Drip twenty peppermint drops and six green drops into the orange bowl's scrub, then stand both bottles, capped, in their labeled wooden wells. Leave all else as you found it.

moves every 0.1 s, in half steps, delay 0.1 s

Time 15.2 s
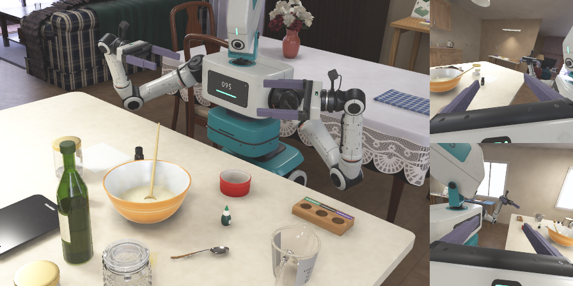C526 R466630673585507448447502415128e423691742 L540633600403507524520469593128e615699605

hold
R500496500 L500496500
R500488500e500488500 L500488500e500488500
R500476500e501476502 L500476500e498476501
R500466500e501466502 L500466500e499466503
R500458500e500458500 L500458500e500458500
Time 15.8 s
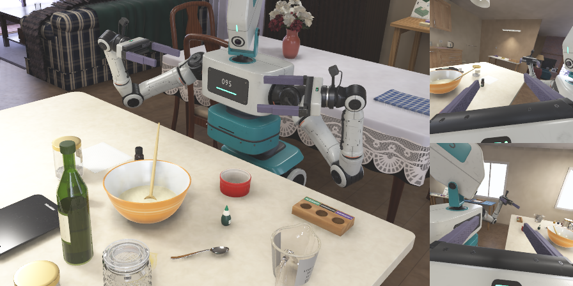C526 R466626673585507448447502415128e423688742 L540629600403507524520469593128e615696605

R500450500e497452497 L500450500e503450497
R500450500e497452497 L500450500e503452497
R500454500e499456498 L500454500e501454497
R500458500e500458500 L500458500e500458500
R500458500e500460500 L500458500e500460500
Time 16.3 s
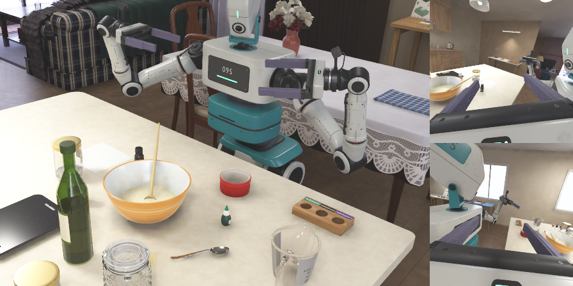C526 R466613673585507448447502415128e423675741 L540615600403507524520469593128e616683604

R500462500e501462502 L500462500e498462501
R500462500e500462500 L500462500e500462500
R500462500e500462500 L500462500e500462500
R500460500e500462500 L500462500e500462500
R500460500e500462500 L500462500e500462500
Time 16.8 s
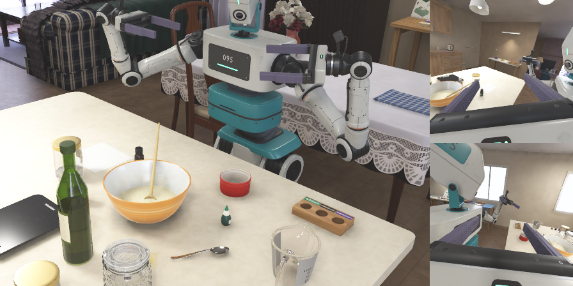C526 R466602673585507448447502415128e423664741 L540604600403507524520469593128e616672604

R500462500e500462500 L500462500e500462500
R500464500e501464502 L500462500e500462500
R500464500e500462500 L500462500e500462500
R500464500e500464500 L500464500e498464501
R500462500e500464500 L500464500e498464501
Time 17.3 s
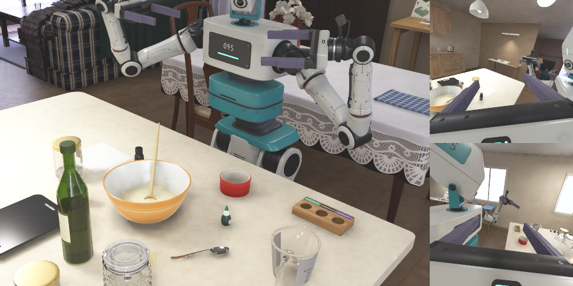C526 R466591673585507448447502415128e423654741 L540594600403507524520469593128e616662604

R500464500e501464502 L500464500e499464503
R500472500e504470505 L500472500e496470506
R500484500e504482505 L500484500e496484506
hold
hold
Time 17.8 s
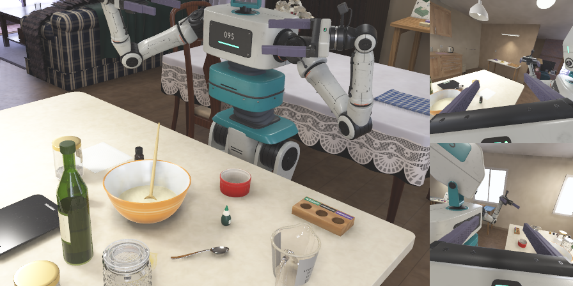C526 R466584673585507448447502415128e424645742 L540587600403507524520469593128e615654605

L500498500
hold
hold
B500500501
B501500508
B503500520
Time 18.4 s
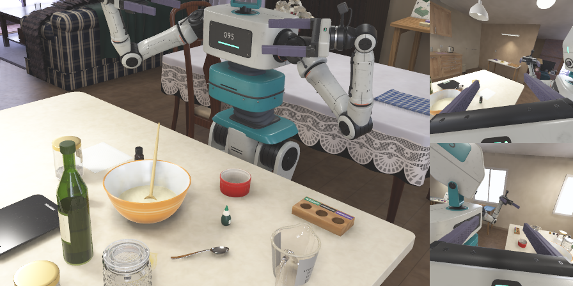C526 R466584673585507448447502415128e423645742 L540587600403507524520469593128e616654605

B506500534
R501500497 B508500545
L502500499 B509501554
B509501562
B510501569
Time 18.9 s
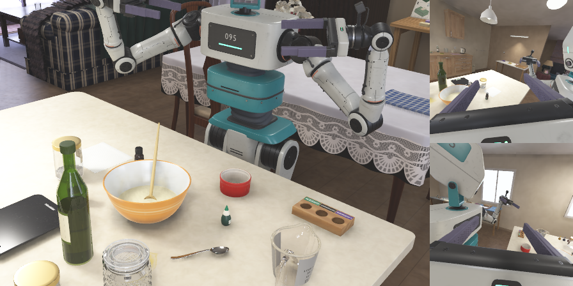C526 R469584660591507460460502408128e418645722 L553587598401507510507469595128e627653613

L502500499 B512500573
R499500498 B512500574
R499500498 B512501574
B511501571
B510501566
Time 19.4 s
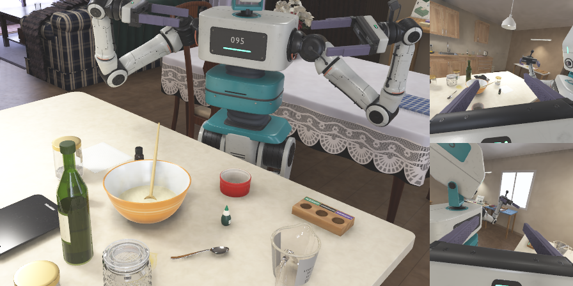C526 R482584636599507487487502401128e416645682 L580587600402507482481469593128e647654635

B509501559
B508500550
B506500539
B504500527
L498500501 B503500515
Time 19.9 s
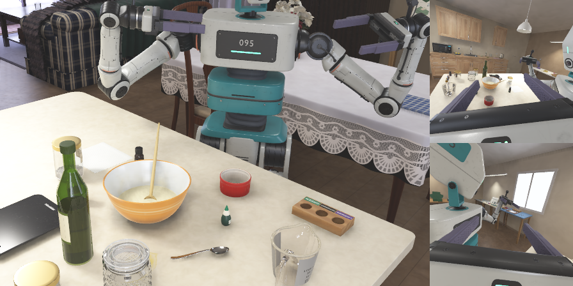C526 R497584621599507508508502400128e422645651 L600587606408507462462469587128e658654655

R496500501 L497500499
R496500501
hold
hold
L500500500
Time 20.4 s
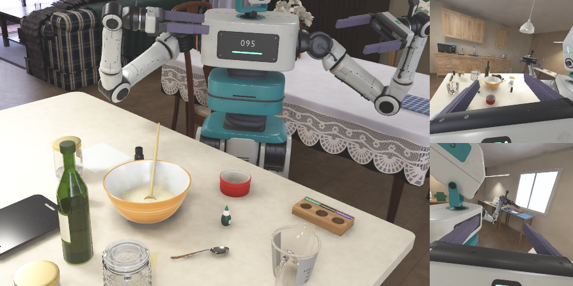C526 R498584620599507510510502401128e423645648 L602587607409507459459469586128e659653657

hold
hold
hold
R484508493500512506460 L480508499499500498460
R464516486501528514460 L456516498500500496460
R439526481502544521460 L428522498501500491460
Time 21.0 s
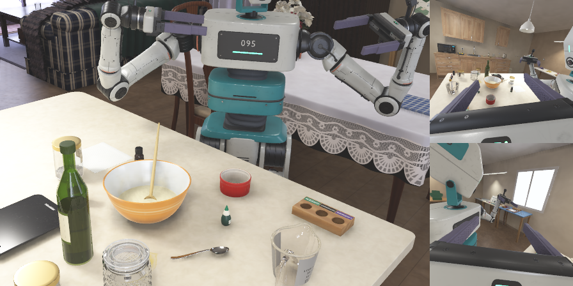C526 R496586618599511504504502400128e422645650 L599588607409508459459470586128e658654657

R421532475504556526460 L411528499500498489500
R411538471508564531460 L402532498500498489500
R405540471513566532474 L402532492500500489460
R400538471516566530500e462458588 L405524473499500487460
R403536474517562528500e475460566 L412514458499500487471
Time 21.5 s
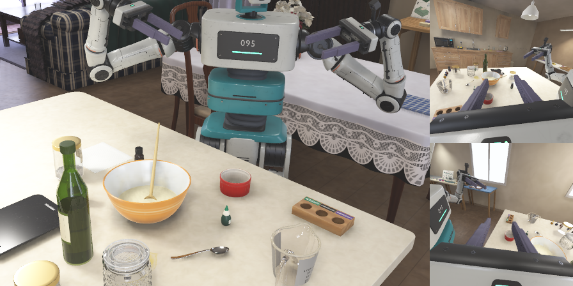C526 R473595611580537453448503414061e405637674 L574596605410518459456473586063e660651657

R429528483514546520500e483468550 L436508463501498491500
R456516492511530511500e490478530 L461504479500498496500
R467512494509522507500 L473502487
R469512493507520508500 L471502488499500498500
R470512495507518506500 L473504485499498496500
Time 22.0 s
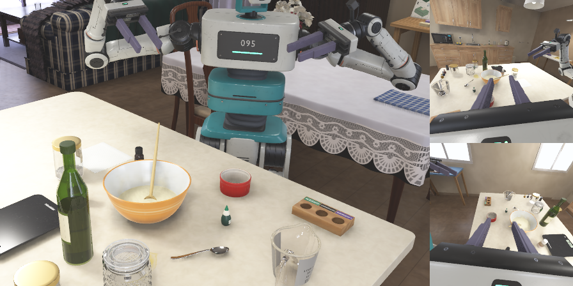C526 R457601607553553434421502438061e401629686 L559598597412524459454476585044e669630656

R468510496507518506500 L479504485e490494470
R463514493509524507500 L466506485499500498500e457552414
R451520490516534509500 L443512482500500496500e438548387
R436524491519540510500 L428518481501500491500e435522392
R438520495516538509500 L416524488501500491500
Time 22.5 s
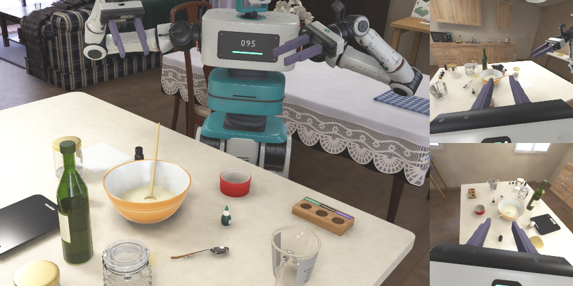C526 R445605605531564430408502461061e400622692 L548601593413528459452478585044e663630641

R451516496511530506500 L408532491501498491500
R471510497509518505500 L405540499500498489500
R488506498503508503500 L404546508500500489500
R498500501 L410554517500500489500
L416560523502500488500
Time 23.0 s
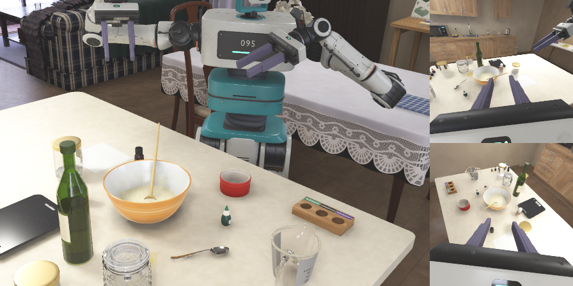C526 R436609604514571431402499479061e399612698 L522611593417536459450483585044e641631616

L422566531502500488500
L429572537501500487500e421510469
L428570531502500484500e420500472
L423564511502500484500e413500477
L415564497502500484500e409504482
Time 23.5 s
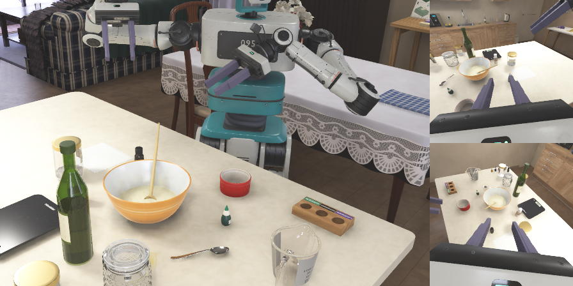C526 R436608604514571431402499479061e399613698 L500629600422548459449489585044e617633605

L415564491503502486500e415506491
L416564488503502486500e417504497
L418566488502502484500
L419568487502502484500
L421570486502502484500
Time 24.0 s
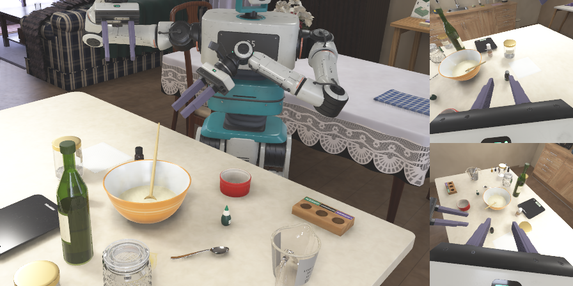C526 R436608604514571431402499479061e399613698 L477648597430560461448495585044e593634603

L426572487503502486500
L430568487503502486500
L442556489504502488500
L458538491503500492500
L479522496
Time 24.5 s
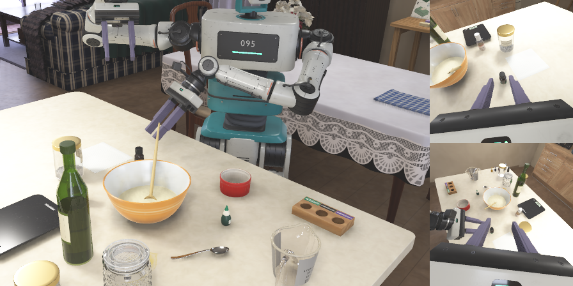C526 R436608604514571431402499479061e399613698 L458665594439570463449500586044e573635606

L493508499502500499500
hold
hold
hold
L491512493500500500495
L480524487
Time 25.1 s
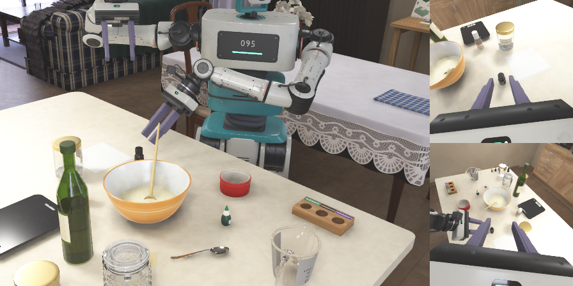C526 R436608604514571431402499479061e399613698 L456667594439571464449500586044e570635608

L474530484
L474532483
L475530486
L480524488
L489514494
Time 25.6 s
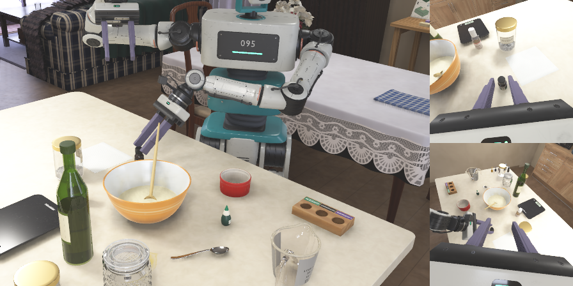C526 R436608604514571431402499479061e399613698 L450675589440571464449500586039e565637610

hold
L500500500
L500500500498500501495
L500500500
hold
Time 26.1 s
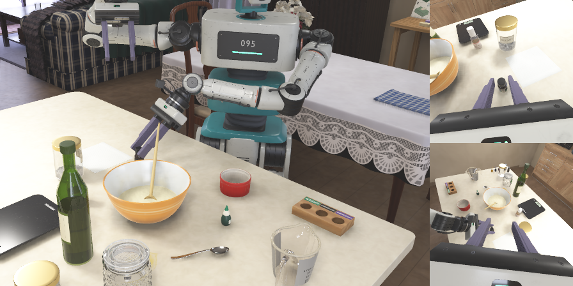C526 R436608604514571431402499479061e399613698 L448676589440571464449500586039e564638611

hold
hold
L500500500502500499495
hold
L500498500500500500495
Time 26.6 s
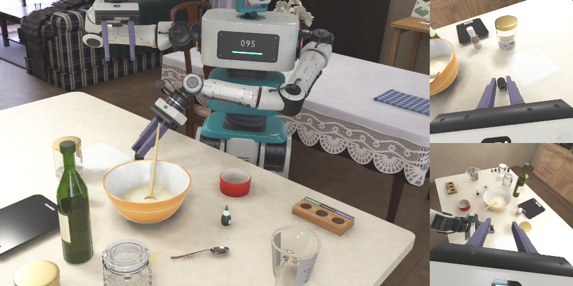C526 R436608604514571431402499479061e399613698 L448677589440571464449500586029e564638611

hold
L500500500
hold
L500500500500500500495
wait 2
L500500500500500500510
L500500500500500500509
hold
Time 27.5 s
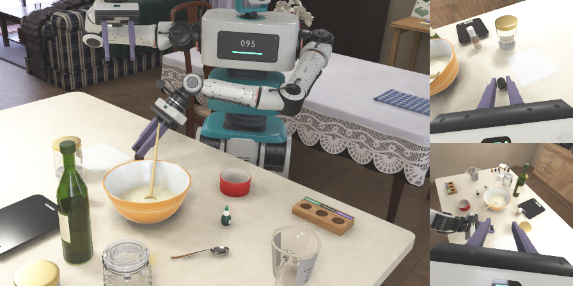C526 R436608604514571431402499479061e399613698 L448677589440571464449500586029e564638611

hold
L500498500
L502492499
L502492499500500500495
L502496499
L500498500500500500495
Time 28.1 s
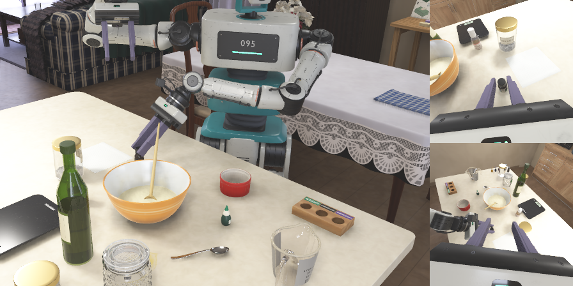C526 R436608604514571431402499479061e399613698 L448675589440571464449500586031e564637611

hold
L500500500500500500495
hold
L500502500500500500495
hold
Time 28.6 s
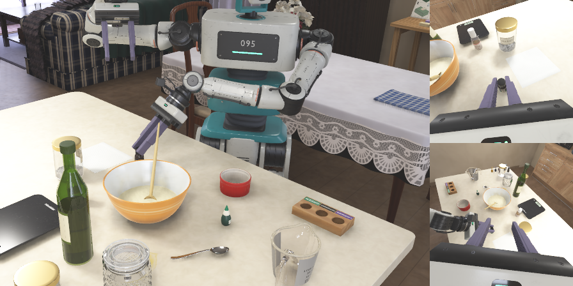C526 R436608604514571431402499479061e399613698 L448675589440571464449500586022e564637611

hold
hold
L500480500
L503456501500504500500
L521434509497516499500
L545426516493530494500
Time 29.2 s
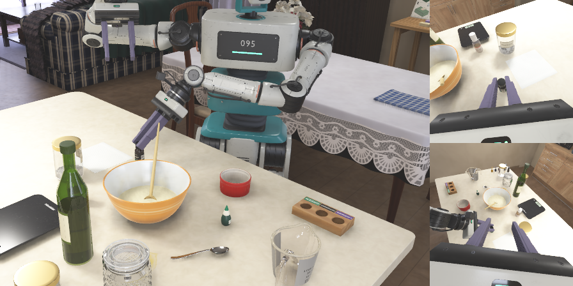C526 R436608604514571431402499479061e399613698 L449669589439571465451501587022e564635610

L566432525490548491500
L584444531487560490500
L592450530486564491500
L594452525484566493500
L595452516484570498500
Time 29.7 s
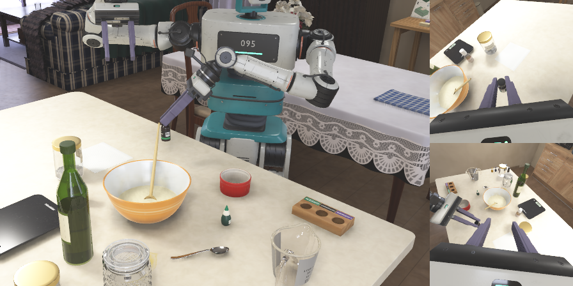C526 R437608604515570431402500479061e399613698 L470652596433573489499514599022e585626601

L597452506484572502500
L597456496482572509500
L597460483482572514500
L594462471482570520500
L590466462482566524500
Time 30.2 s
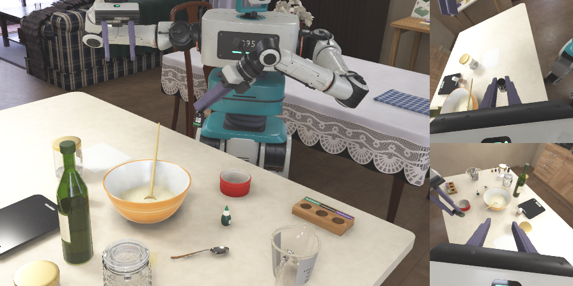C526 R437608604515570431402500479061e399613698 L497640595431569522557533575022e606626601

L588470452481562529500
L585474444483558533500
L578476441485554534500
L570480444487550531500
R498500501 L554486457488538524500
